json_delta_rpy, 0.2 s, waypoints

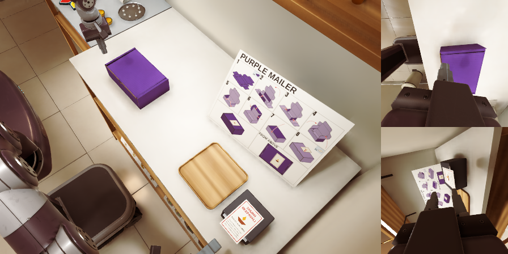R 333 -615 135, 95 2 -32, -32 1 -95, 36. L 464 195 163, 0 0 -100, 97 -23 0, 0. Base. Camera 249 -635 917, 30 39 -87, 78 -62 -1

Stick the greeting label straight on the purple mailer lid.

{"right": {"position": {"x": 1.6, "y": 0.1, "z": -1.4}, "rotation": {"roll": 0.1, "pitch": -0.6, "yaw": -0.5}, "grip": 0.34}, "base": {"forward": 0.2, "left": 0.2, "turn_left": 0.0}}
